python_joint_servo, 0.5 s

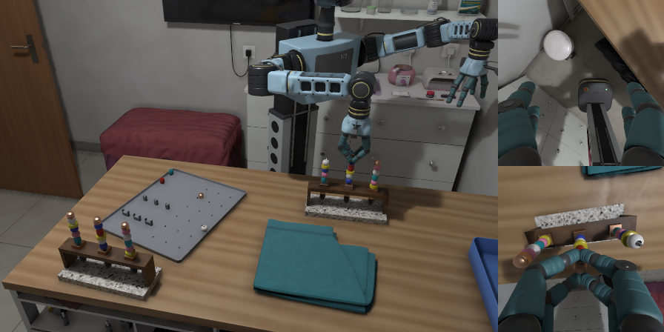R joints 108 52 -100 87 -79 95 -4, 520 -288 1043, 0 0 -100, -79 -62 0, 0, tips 18 -7 129, 19 4 128, -19 5 129, -19 -6 129. L joints 114 27 -95 63 -74 104 -54, 562 185 1140, 0 0 -100, 0 -100 0, 112, tips 19 66 131, 19 -66 131, -19 -66 131, -19 66 131. Torso joints 691. Base. Camera 1245 -1132 1657, -72 47 -52, 55 84 0
right.servo_j([1.883, 0.912, -1.740, 1.523, -1.384, 1.659, -0.065])
right.gripper.move(0.000)
right.move_thumb(0.018, -0.007, 0.129)
right.move_index(0.019, 0.004, 0.128)
right.move_middle(-0.019, 0.005, 0.129)
right.move_ring(-0.019, -0.006, 0.129)
left.servo_j([1.981, 0.476, -1.666, 1.091, -1.289, 1.820, -0.936])
left.gripper.move(0.112)
left.move_thumb(0.019, 0.066, 0.131)
left.move_index(0.019, -0.066, 0.131)
left.move_middle(-0.019, -0.066, 0.131)
left.move_ring(-0.019, 0.066, 0.131)
torso.move(0.691)
base.move(0.000, 0.000, 0.000)

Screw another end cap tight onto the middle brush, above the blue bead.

right.servo_j([1.879, 0.862, -1.749, 1.456, -1.383, 1.649, 0.669])
right.gripper.move(0.004)
right.move_thumb(0.018, -0.010, 0.131)
right.move_index(0.019, 0.010, 0.131)
right.move_middle(-0.019, 0.010, 0.131)
right.move_ring(-0.019, -0.010, 0.131)
